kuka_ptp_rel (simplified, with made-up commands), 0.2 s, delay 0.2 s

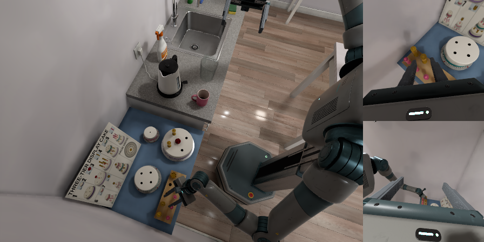R joints 126 41 -128 99 26 59 -105, 549 -42 755, -25 96 -11, 97 25 0, 128. L joints -6 37 1 106 0 -82 -111, 489 603 153, 33 54 -77, 86 -52 0, 44. Torso joints 927. Base. Camera 442 592 1196, 20 -37 -91, -86 -51 2

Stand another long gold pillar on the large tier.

L: PTP_REL {A1 0.48, A2 -0.03, A3 -0.28, A4 -2.40, A5 -0.01, A6 2.02, A7 -0.02}
